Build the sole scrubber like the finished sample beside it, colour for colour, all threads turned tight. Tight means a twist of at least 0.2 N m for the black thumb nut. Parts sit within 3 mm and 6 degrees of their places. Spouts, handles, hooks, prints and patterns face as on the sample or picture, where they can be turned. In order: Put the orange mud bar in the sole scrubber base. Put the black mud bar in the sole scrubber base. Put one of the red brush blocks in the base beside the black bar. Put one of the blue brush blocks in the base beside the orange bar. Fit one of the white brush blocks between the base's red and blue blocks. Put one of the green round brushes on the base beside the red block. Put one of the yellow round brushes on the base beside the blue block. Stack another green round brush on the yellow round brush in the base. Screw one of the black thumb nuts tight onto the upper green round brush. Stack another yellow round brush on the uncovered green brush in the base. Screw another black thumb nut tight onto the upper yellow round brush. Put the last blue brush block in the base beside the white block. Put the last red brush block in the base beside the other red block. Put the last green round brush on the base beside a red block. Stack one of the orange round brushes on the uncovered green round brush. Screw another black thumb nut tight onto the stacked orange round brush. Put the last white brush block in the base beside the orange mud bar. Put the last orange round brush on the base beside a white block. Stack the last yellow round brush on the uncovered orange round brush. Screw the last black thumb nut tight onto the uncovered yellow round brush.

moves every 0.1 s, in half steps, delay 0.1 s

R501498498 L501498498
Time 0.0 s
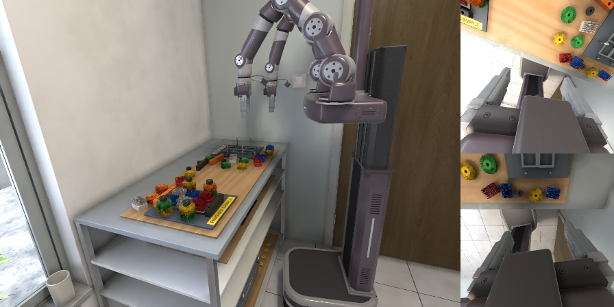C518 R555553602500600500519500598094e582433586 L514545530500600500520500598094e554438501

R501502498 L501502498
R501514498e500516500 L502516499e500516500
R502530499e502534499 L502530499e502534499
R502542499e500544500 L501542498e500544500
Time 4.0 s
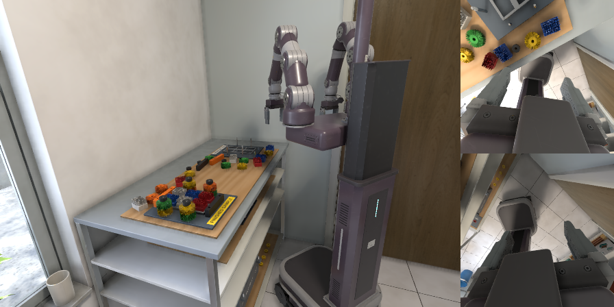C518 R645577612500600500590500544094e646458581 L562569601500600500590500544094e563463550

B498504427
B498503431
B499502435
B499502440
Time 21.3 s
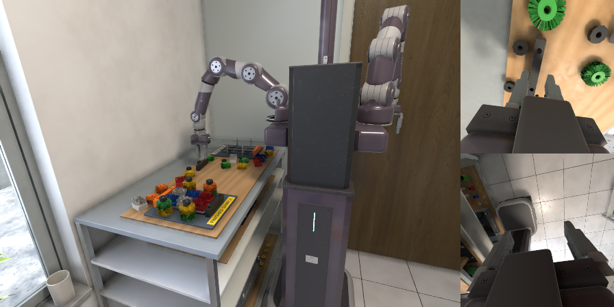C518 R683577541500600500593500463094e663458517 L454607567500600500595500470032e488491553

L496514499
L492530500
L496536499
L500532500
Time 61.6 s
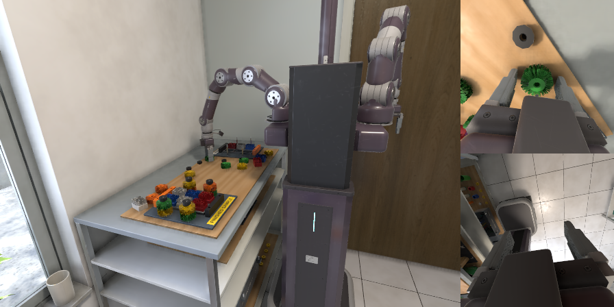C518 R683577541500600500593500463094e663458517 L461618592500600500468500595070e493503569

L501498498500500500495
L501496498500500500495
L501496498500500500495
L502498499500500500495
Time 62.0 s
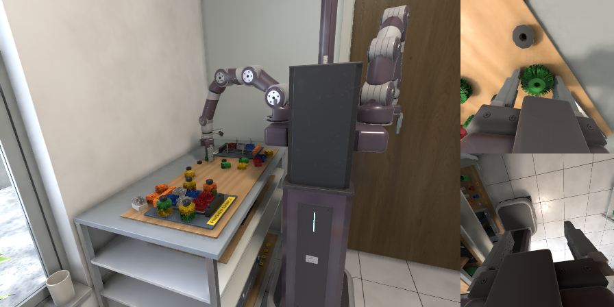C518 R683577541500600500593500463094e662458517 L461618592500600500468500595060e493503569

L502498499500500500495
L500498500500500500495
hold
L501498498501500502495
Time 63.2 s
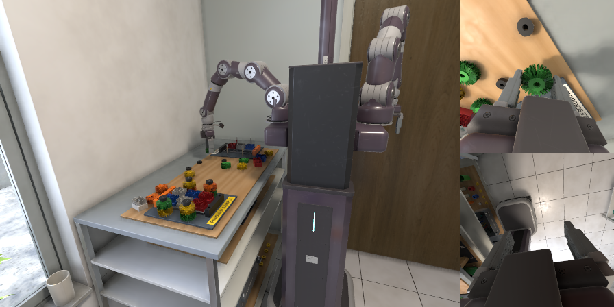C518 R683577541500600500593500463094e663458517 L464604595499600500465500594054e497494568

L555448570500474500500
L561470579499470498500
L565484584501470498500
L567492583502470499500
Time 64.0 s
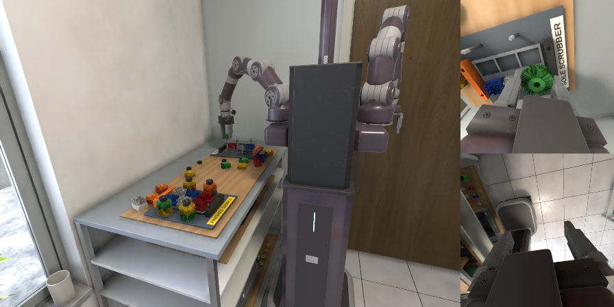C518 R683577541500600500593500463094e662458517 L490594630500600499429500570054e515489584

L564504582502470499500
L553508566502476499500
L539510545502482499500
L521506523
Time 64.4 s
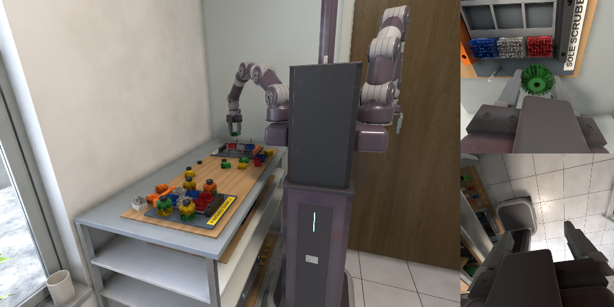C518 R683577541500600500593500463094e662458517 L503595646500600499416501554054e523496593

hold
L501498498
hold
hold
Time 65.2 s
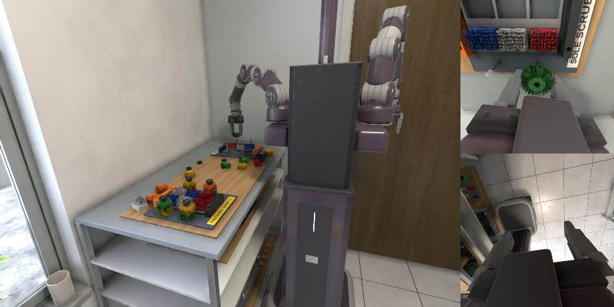C518 R683577541500600500593500463094e662458517 L505597648501600500415501552054e524499595

L501510498
L501514498
L501532498
L499550498
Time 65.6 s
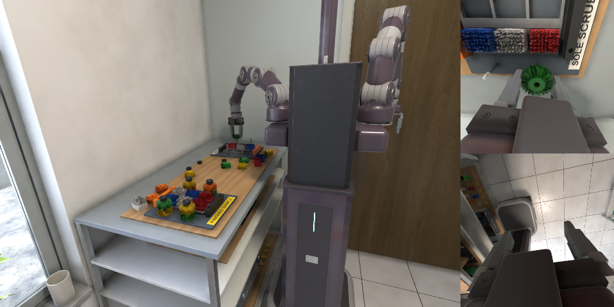C518 R683577541500600500593500463094e662458517 L505601648501600500415501552054e524501596

L499560498
L501558498
L501538498
L501516498
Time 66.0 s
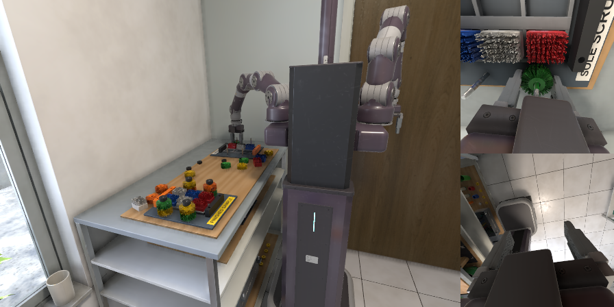C518 R683577541500600500593500463094e662458517 L505614648501600499415501552054e523511598

hold
L501500498
hold
hold
L499500498500500500510
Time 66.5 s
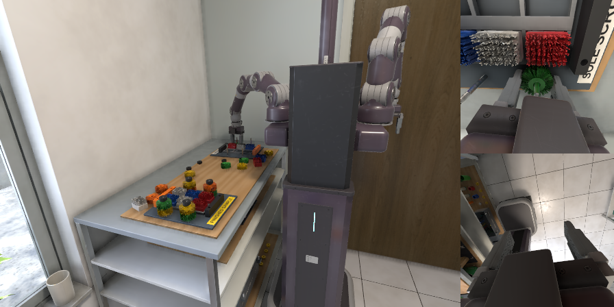C518 R683577541500600500593500463094e662458517 L505615648501600500415501552054e523513598

L499500498500500500506
hold
hold
hold
hold
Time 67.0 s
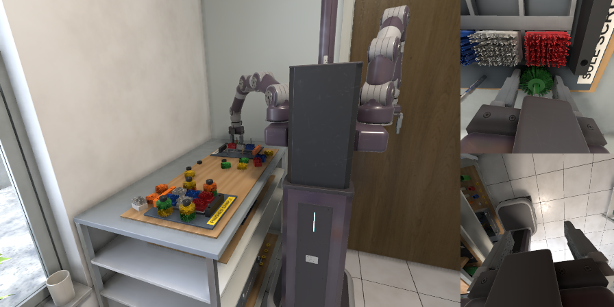C518 R683577541500600500593500463094e662458517 L504615648501600500415501552060e523513599

L501468498
L503436495
L511416489
L523408477500498500500
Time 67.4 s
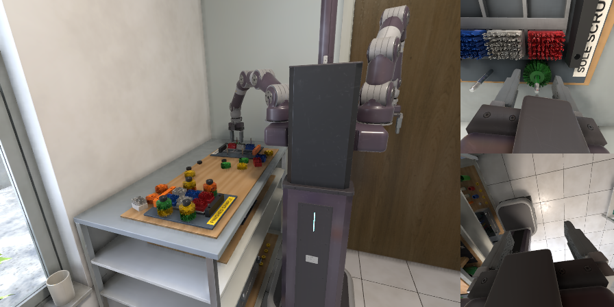C518 R683577541500600500593500463094e662458517 L505606647501600500415500552060e524507597

L539418462
L554434448500498500510
L565456436500496500500
Re499500498 L572472430498496499500e538434471
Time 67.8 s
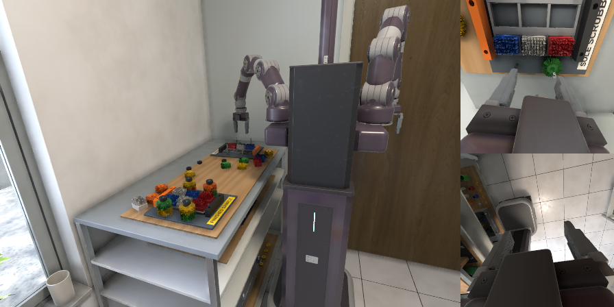C518 R683577541500600500593500463094e662458517 L514590638500600501414499551070e529488591

L573486428498496499500
L573494428498496501500
L573500428498496501500
L573504428498496499500
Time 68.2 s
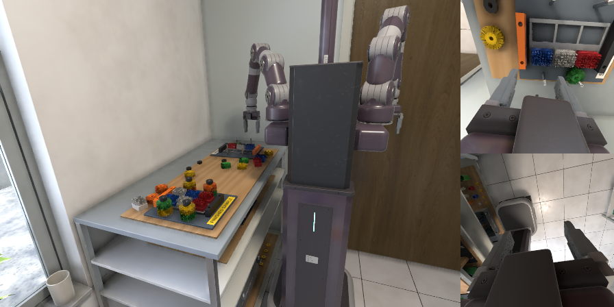C518 R683577541500600500593500463094e662458517 L530588623499600501412499548070e538476584

L572516428
L568528431499496498500
L561548442
L547566452
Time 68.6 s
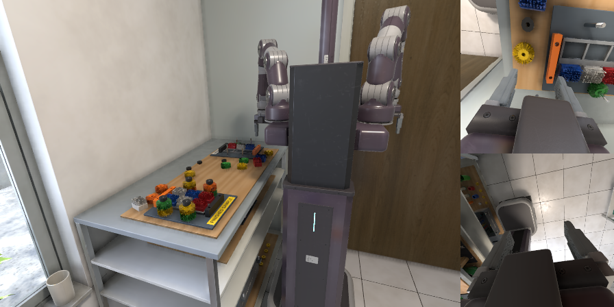C518 R684577541500600500593500463094e662458517 L546593609500600501411499546070e547472580

L529566469500498500500
L512554484
L504530493499500498500
hold
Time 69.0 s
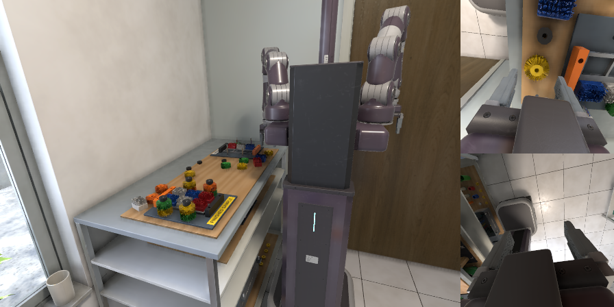C518 R684577541500600500593500463094e662458517 L551607603499600500411500545070e551481586

L499498498
hold
hold
hold
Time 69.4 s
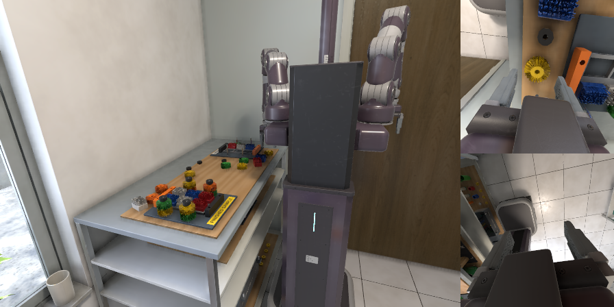C518 R683577541500600500593500463094e662458517 L551607603500600500411500545070e551482586

hold
L498500501
hold
L499498498
hold
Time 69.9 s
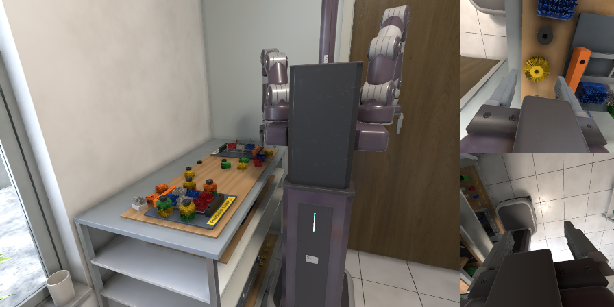C518 R683577541500600500593500463094e662458517 L551607604500600500411500545070e551483587

hold
L499518498
L499536498
L499542498
L499540496
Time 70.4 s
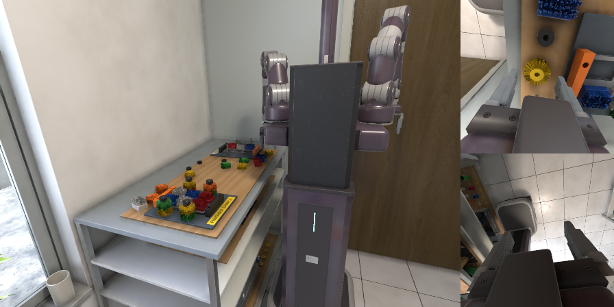C518 R684577541500600500593500463094e662458517 L551612604500600500411500545070e551488590

L499528496
L499512498
hold
L501500498
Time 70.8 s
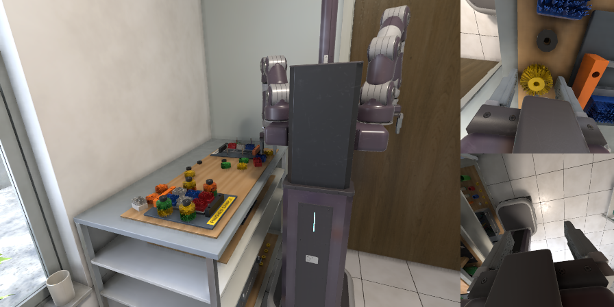C518 R683577541500600500593500463094e662458517 L551618604500600500411500545070e551492592

L499500498500500500495
hold
L500498500500500500495
L500498500500500500495
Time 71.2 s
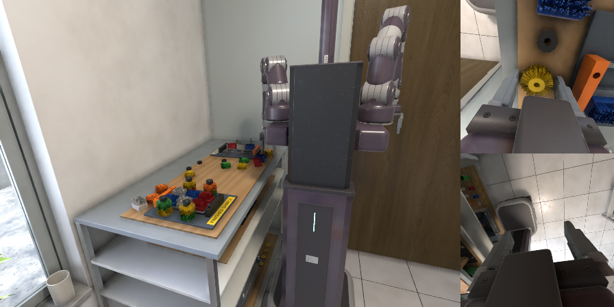C518 R683577541500600500593500463094e662458517 L551618603500600499411500545065e551492592

L499498498502500499495
L499498498502500499495
L499498498500500500495
L499498498500500500495
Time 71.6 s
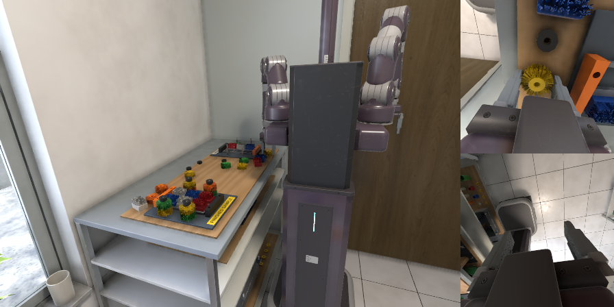C518 R683577541500600500593500463094e662458517 L551618604500600500411500545055e551492592

hold
L499498498500500500495
L501498498500500500495
L501498498500500500504
L499498498
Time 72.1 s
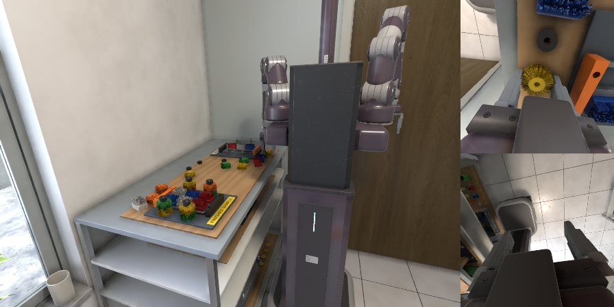C518 R683577541500600500593500463094e662458517 L551618604500600500411500545053e551492592

hold
hold
L498468499
L497436503
L491418513
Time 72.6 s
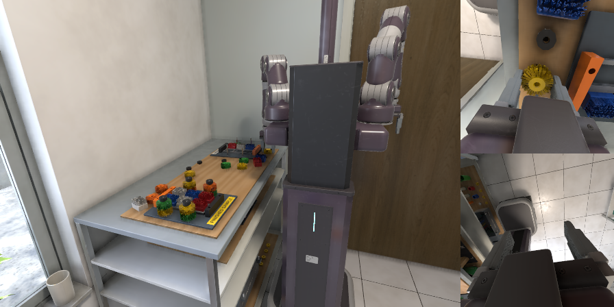C518 R683577541500600500593500463094e662458517 L551613604500600500411500545052e551490590

L480414526498502501500
L468424548498504501500
L456444566500504500500
L447466577500506500500
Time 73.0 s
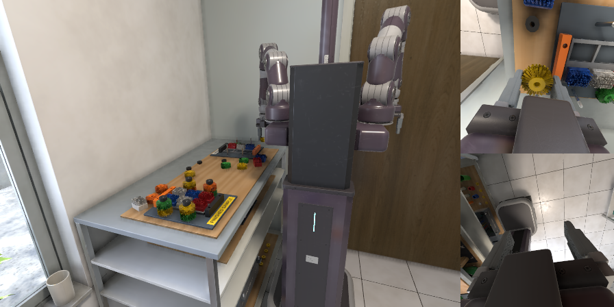C518 R684577541500600500593500463094e662458517 L546596612500600500412500547052e548477583

L444486582500506500500
L442498584502506501500
L445504579502506501500
L455508564502504501500
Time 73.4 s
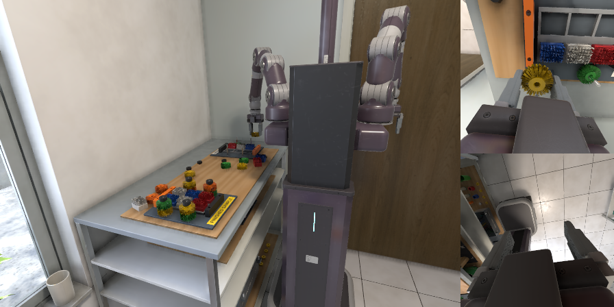C518 R683577541500600500593500463094e662458517 L533594630501600499414501551052e541480588

L469512546502502501500
L484508523
hold
hold
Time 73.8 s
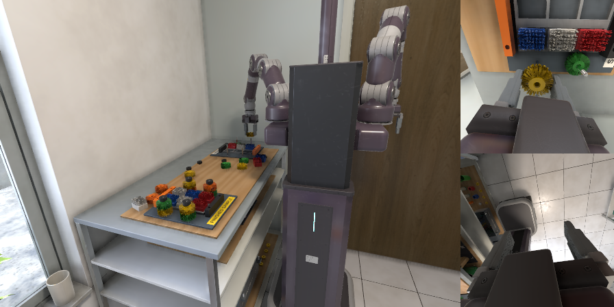C518 R683577541500600500593500463094e662458517 L527596639500600500414500552052e537488593

hold
hold
hold
L499504498
L501508498
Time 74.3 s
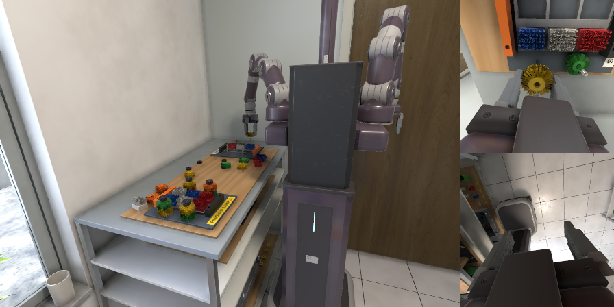C518 R683577541500600500593500463094e662458517 L528596639500600500414500552052e537487593

L501508498
L499508498
L499510498
L501514498
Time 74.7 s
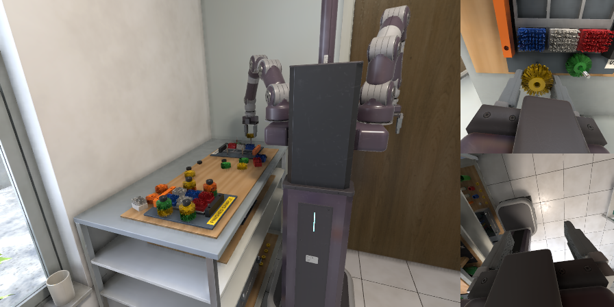C518 R683577541500600500593500463094e662458517 L528598639500600500414500552052e537489593

L501532498
L501552498
L499560498
L499556498
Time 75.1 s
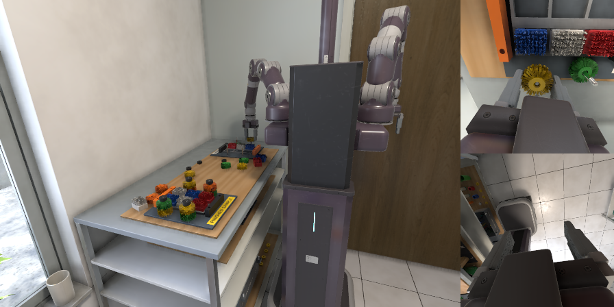C518 R683577541500600500593500463094e662458517 L528606639500600500414500552052e537495596

L499538498
L501518498
hold
hold
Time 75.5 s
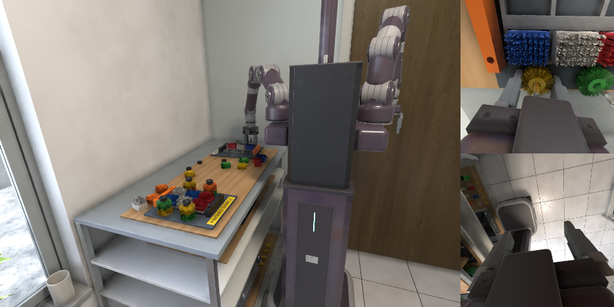C518 R683577541500600500593500463094e662458517 L528615639500600500414500552052e536502598

hold
L499500498500500500510
L499500498500500500507
hold
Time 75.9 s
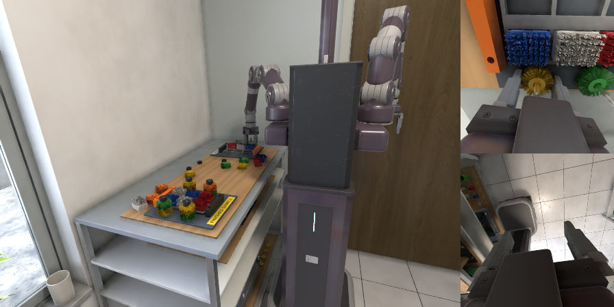C518 R683577541500600500593500463094e662458517 L528615639500600500414500552062e536502598

hold
hold
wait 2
L501468498
L500436492
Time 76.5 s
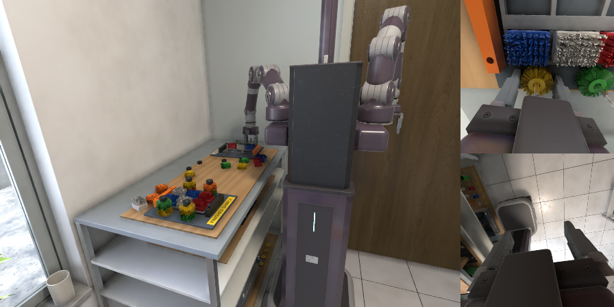C518 R683577541500600500593500463094e662458517 L528615639500600500414500552059e536502598

L494422471500496500500
L487424444500492500500
L480444420500488500500
L478466406498486501510
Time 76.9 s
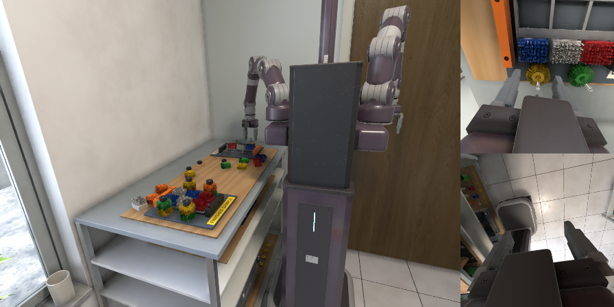C518 R683577541500600500593500463094e662458517 L526600633500600501413500549059e536488591

L476482399498484499500
L476490397498484499500
L476496397498484501500
L477498394498484501500
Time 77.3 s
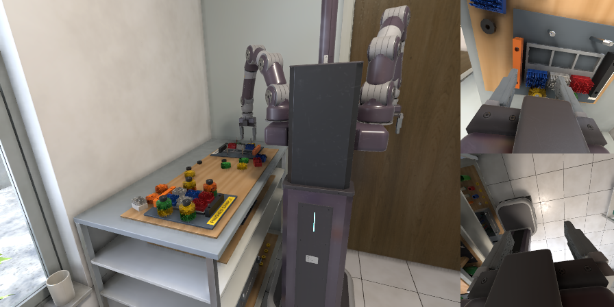C518 R683577541500600500593500463094e662458517 L521596612500600501408500539069e532477581

L477502394498484501500
L476510397498484501500
L477522401498486501500
L479534410498486501500
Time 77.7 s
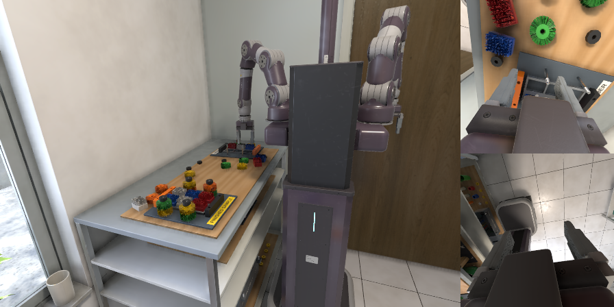C518 R683577541500600500593500463094e662458517 L515597589500600501404500528069e526473571

L486544435500490500500e463536487
Re502500499 L494546464500494500500e476542496
L498528486e489526497
Le497508497
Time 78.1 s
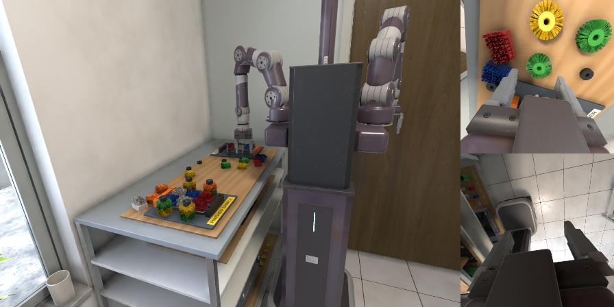C518 R683577541500600500593500463094e662458517 L512606575500600500402500520069e518480568

hold
hold
L495516497
Re499500498 L491536498e471536523
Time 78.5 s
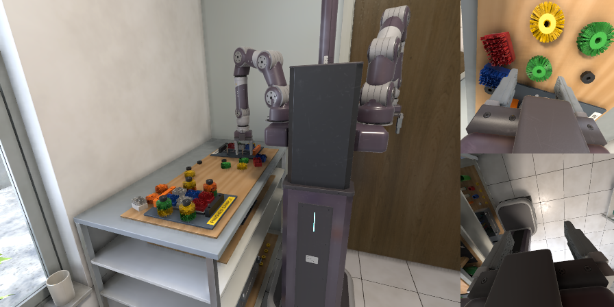C518 R683577541500600500593500463094e662458517 L512607575500600500402500520069e517481568

L494544500e469542529
L498540501e479540522
L501526498e489528511
L501512498
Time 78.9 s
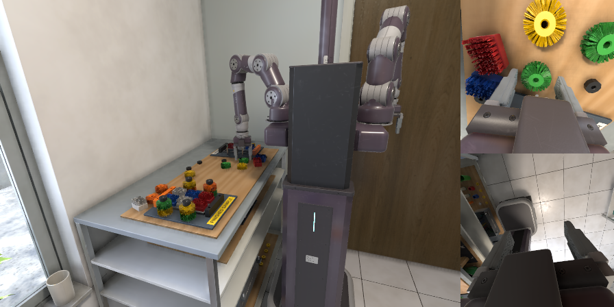C518 R683577541500600500593500463094e662458517 L511616575500600500402500520069e512489573

hold
hold
L501498498500500500495
hold
L500500500500500500495
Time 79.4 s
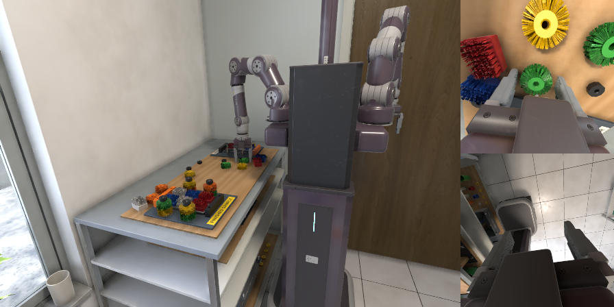C518 R683577541500600500593500463094e662459517 L511618575500600500402500520069e511491574

hold
hold
L501498498500500500495
hold
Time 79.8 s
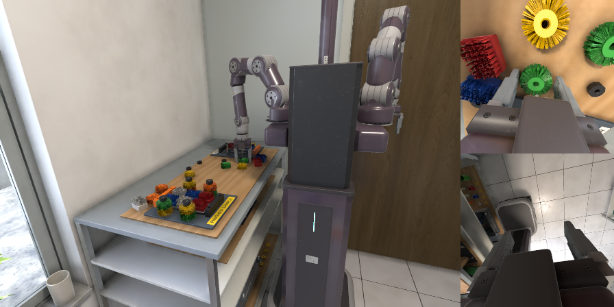C518 R683577541500600500593500463094e662459517 L511618575500600500402500520064e511491574

L499498498500500500495
hold
L502498499500500500495
L502498499
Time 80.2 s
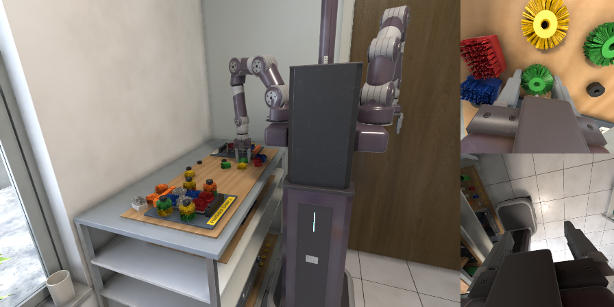C518 R683577541500600500593500463094e662459517 L511618575500600500402500520054e511491574

L499498498500500500495
L499498498500500500504
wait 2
L502468499
L502436506
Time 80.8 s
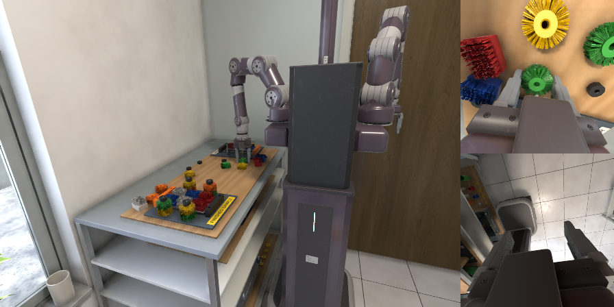C518 R683577541500600500593500463094e662459517 L511617575500600499402500520054e511491574

L505420519
L510416537
L516428560
L519446578
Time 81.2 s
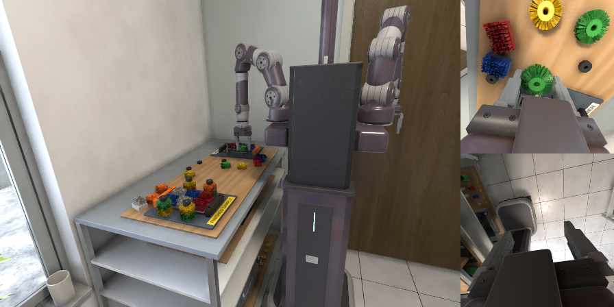C518 R683577541500600500593500463094e662459517 L512600581500600500402500520054e519476569

L523466591
L525482597
L525492599
L527498598
